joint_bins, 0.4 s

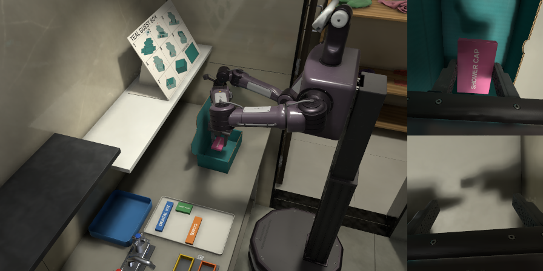R joints 22 1 11 79 -22 -85 10, 612 -271 100, 27 4 -96, 2 -100 -3, 110. L joints 82 14 -106 85 -71 -9 72, 470 21 111, 5 0 -100, -100 -1 -5, 51. Torso joints 829. Base. Camera 52 1225 1276, 29 -69 -66, -93 -37 -2

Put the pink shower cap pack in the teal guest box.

128 128 128 128 128 128 128 254 101 109 116 82 150 130 103 112 128 128 128 128
